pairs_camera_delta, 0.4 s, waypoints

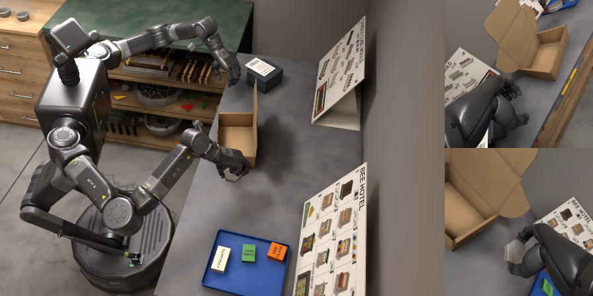R 36 83 1439, 9 69 72, 98 -19 6, 51, tips 15 13 125, 23 79 125, 6 79 125, -10 42 56, -22 41 51. L 9 -273 1730, 2 66 75, -75 -49 45, 44, tips 15 -17 124, 21 -76 126, 4 -77 125, -12 -77 122, -28 -79 109. Base. Camera 1250, -2 -66 -75

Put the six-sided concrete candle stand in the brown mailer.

R: position x=+5 y=-115 z=+101 rotation rx=+0.4 ry=+5.6 rz=+3.5 grip=-15 thumb thumb_x=+1 thumb_y=+13 thumb_z=-1 index index_x=-1 index_y=-5 index_z=-1 middle middle_x=+0 middle_y=-6 middle_z=-1 ring ring_x=-1 ring_y=+0 ring_z=+1 little little_x=+1 little_y=-1 little_z=+1 | L: position x=+0 y=+0 z=+0 grip=+1 thumb thumb_x=+0 thumb_y=+0 thumb_z=+0 index index_x=+0 index_y=+0 index_z=+0 middle middle_x=+0 middle_y=+0 middle_z=+0 ring ring_x=+0 ring_y=+0 ring_z=+0 little little_x=+0 little_y=+0 little_z=+0 | base forward=+0 left=+0 turn_left=+0.0
